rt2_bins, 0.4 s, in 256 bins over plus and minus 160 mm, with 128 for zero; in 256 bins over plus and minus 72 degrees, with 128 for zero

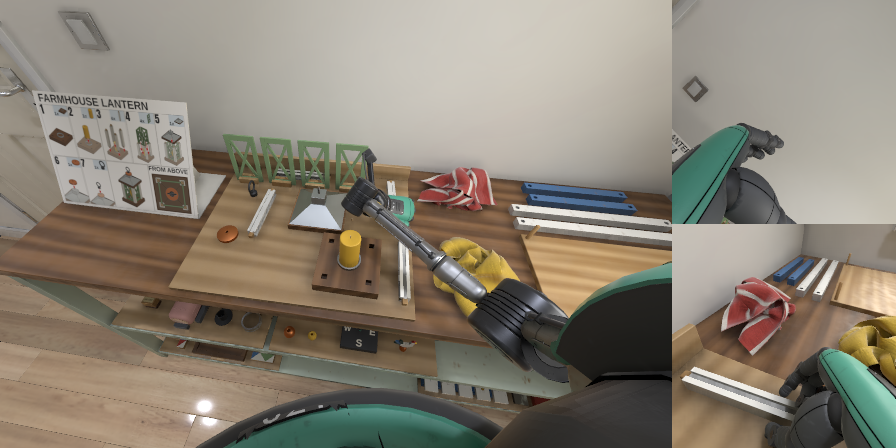R 528 -302 34, 48 -16 -86, -31 -95 0, 18, tips 15 23 125, 15 70 125, 6 43 74, -10 40 66, -21 39 59. L 465 295 598, 22 -97 2, -97 -22 -8, 96, tips 15 12 123, 21 -106 124, 4 -106 125, -13 -107 122, -28 -104 102. Base. Head -15 49. Camera 87 -20 578, 62 -17 -77, -25 -97 1

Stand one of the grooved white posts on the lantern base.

0 128 128 125 128 128 128 209 128 131 128 128 126 128 128 128 128 128 128 128 128 128 128 128 128 128 128 128 128 0 128 128 128 128 128 128 128 128 128 128 128 128 128 128 128 128 128 128 128 128
